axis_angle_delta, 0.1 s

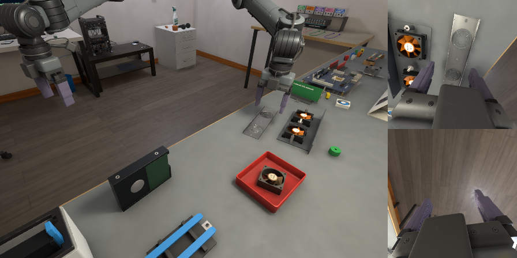R 562 -153 145, 0 0 -100, 0 -100 0, 94. L 170 417 80, 0 0 -100, -11 -99 0, 76. Base. Camera 838 473 439, -70 -38 -61, -48 88 1

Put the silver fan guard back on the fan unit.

right position: 0.0 0.0 0.0
left position: -0.4 -1.2 -1.3; rotation: -0.68 -0.73 -0.10 0.2
base: 0.0 0.0 0.0
